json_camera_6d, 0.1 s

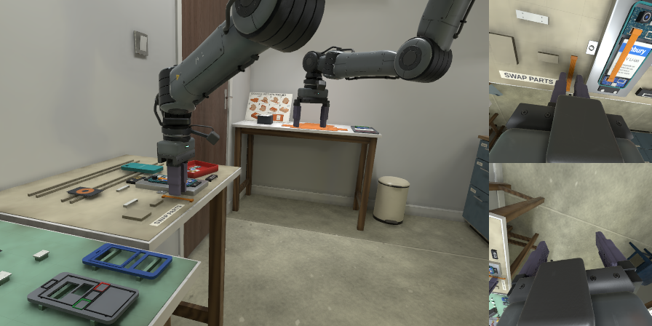R 234 -140 1042, -4 97 24, 97 -2 26, 94. L -164 63 718, -4 97 24, 28 -22 94, 19. Base. Camera 268, 4 -97 -24
{"right": {"position": [0.234, -0.140, 1.042], "rotation": [-0.254, -0.241, 0.937, 0.966, -0.021, 0.256], "gripper": 0.094}, "left": {"position": [-0.164, 0.063, 0.718], "rotation": [-0.959, -0.106, 0.261, 0.279, -0.218, 0.935], "gripper": 0.019}, "base": [0.000, 0.000, 0.000]}

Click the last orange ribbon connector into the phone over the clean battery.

{"right": {"position": [0.234, -0.140, 1.042], "rotation": [-0.254, -0.241, 0.937, 0.966, -0.021, 0.256], "gripper": 0.094}, "left": {"position": [-0.165, 0.073, 0.719], "rotation": [-0.959, -0.107, 0.263, 0.281, -0.217, 0.935], "gripper": 0.019}, "base": [0.000, 0.000, 0.000]}
